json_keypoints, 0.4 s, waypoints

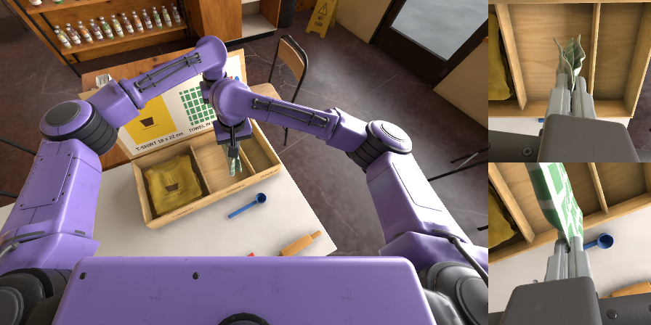R 449 32 239, 7 2 -100, 25 -97 0, 4. L 596 83 239, 0 0 -100, 26 -97 -1, 6. Base. Head 0 60. Camera 116 0 731, 50 0 -87, 0 -100 0
{"right": {"points": [441.3, 30.4, 358.7, 446.3, 43.8, 238.9, 452.3, 20.8, 239.0]}, "left": {"points": [596.5, 83.0, 359.4, 599.3, 70.9, 239.3, 592.6, 96.1, 239.4]}, "base": [0.0, 0.0, 0.000], "head": [-0.001, 1.052]}

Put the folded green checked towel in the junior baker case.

{"right": {"points": [486.7, -56.7, 329.7, 489.5, -45.0, 209.9, 498.3, -62.9, 210.0]}, "left": {"points": [635.3, 16.6, 329.4, 639.9, 8.1, 209.3, 631.0, 26.0, 209.4]}, "head": [-0.001, 1.049]}
